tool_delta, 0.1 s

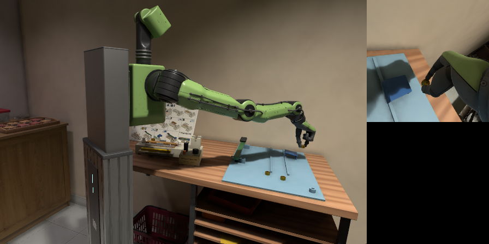R 624 317 1113, 3 100 1, 96 -3 26, 7, tips 15 32 124, 15 63 125, 7 44 65, -10 42 57. Base. Camera 1235, 1 20 98, 100 -4 0

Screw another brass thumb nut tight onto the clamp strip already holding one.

R500501471500500500493t501506498i501494498m500500500r500499501 B500500500
